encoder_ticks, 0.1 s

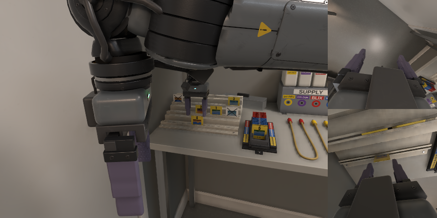R joints 61 57 -107 87 -47 -13 -132, 389 -389 78, 0 0 -100, -93 36 0, 56. L joints 20 -5 1 85 -17 -106 17, 539 199 221, 0 0 -100, 0 -100 0, 94. Torso joints 786. Base. Camera 487 438 397, 4 -94 -34, -100 -2 -6
2739,2691,829,3033,1510,1897,550,56,2278,1997,2059,3020,1859,839,2237,94,786,0,0,2048

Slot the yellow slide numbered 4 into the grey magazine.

2736,2688,828,3029,1515,1897,549,56,2278,1996,2059,3020,1858,839,2237,94,785,0,0,2048
